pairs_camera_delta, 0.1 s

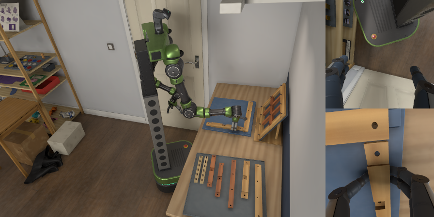R 585 153 1987, 7 79 61, -36 59 -72, 35, tips 0 -26 145, 12 25 146, -12 25 146. L 121 38 2454, 20 79 58, -95 1 32, 126, tips 0 75 145, 12 -74 147, -12 -74 147. Base. Camera 2205, -13 -79 -60

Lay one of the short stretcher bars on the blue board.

R: position x=+14 y=+3 z=-5 rotation rx=+0.1 ry=-0.1 rz=+0.2 grip=-15 thumb thumb_x=+0 thumb_y=+15 thumb_z=-4 index index_x=+0 index_y=-14 index_z=-4 middle middle_x=+0 middle_y=-14 middle_z=-4 | L: position x=-1 y=+0 z=+0
